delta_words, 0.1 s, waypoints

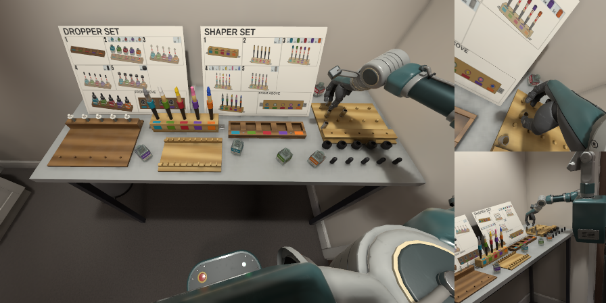R 377 454 516, 0 100 0, 10 0 100, 28, tips 15 25 124, 23 68 126, 6 68 125, -10 40 66, -22 40 59. Base. Camera 534, 0 83 55, 100 0 0

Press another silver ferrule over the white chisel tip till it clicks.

R right 18 down 13 away 1 tipaway 0 open 1t499500501i500500500m500499500r500500499l500500500 B500500500
